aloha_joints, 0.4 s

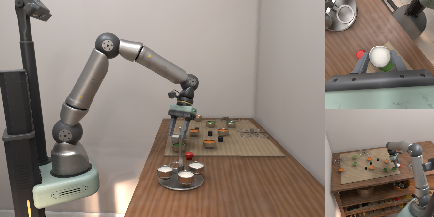R joints 18 23 0 99 -17 78 -34, 439 -190 91, -39 -17 -91, -39 92 0, 52. Torso joints 388. Base. Camera -73 -1094 406, 44 88 -19, 89 -45 -3
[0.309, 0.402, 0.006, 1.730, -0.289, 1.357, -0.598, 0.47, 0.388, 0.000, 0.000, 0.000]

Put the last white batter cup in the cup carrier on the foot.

[0.470, 0.358, -0.068, 1.788, -0.360, 1.262, -0.834, 0.39, 0.388, 0.000, 0.000, 0.000]
